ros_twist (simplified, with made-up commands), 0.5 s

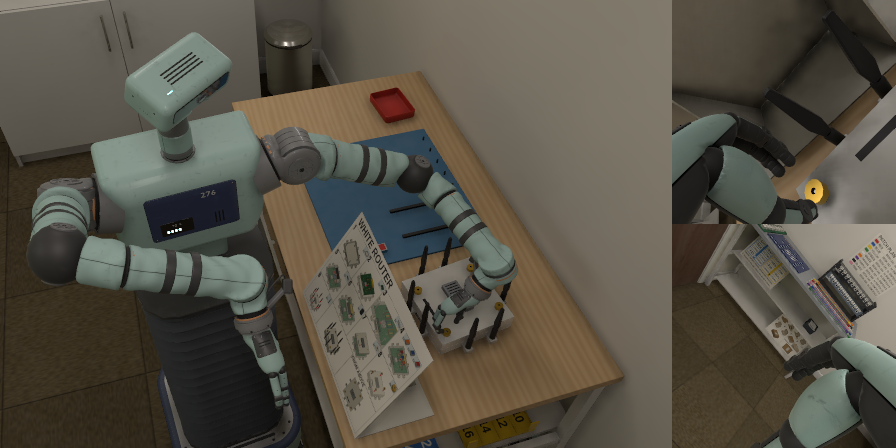R 476 42 349, 0 0 -100, 100 0 0, 81, tips 13 -10 103, 18 89 104, 3 90 105. L 354 506 93, 7 0 -100, -5 100 -1, 33, tips 13 -16 104, 18 -62 105, 3 -62 105. Base. Camera 1042 -99 1405, -61 27 -74, 38 93 2

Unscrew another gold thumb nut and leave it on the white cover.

right_twist: {linear: {x: -0.001, y: 0.000, z: 0.000}, angular: {x: 0.00, y: 0.00, z: 0.00}}
right_gripper: {position: 0.081}
right_thumb: {thumb_x: 0.000, thumb_y: 0.000, thumb_z: 0.000}
right_index: {index_x: 0.000, index_y: 0.000, index_z: 0.000}
right_middle: {middle_x: 0.000, middle_y: 0.000, middle_z: 0.000}
left_twist: {linear: {x: 0.001, y: 0.000, z: -0.045}, angular: {x: 0.00, y: -0.02, z: 0.02}}
left_gripper: {position: 0.033}
left_thumb: {thumb_x: 0.000, thumb_y: 0.000, thumb_z: 0.000}
left_index: {index_x: 0.000, index_y: 0.000, index_z: 0.000}
left_middle: {middle_x: 0.000, middle_y: 0.000, middle_z: 0.000}
cmd_vel: {linear: {x: 0.000, y: 0.000}, angular: {z: 0.000}}
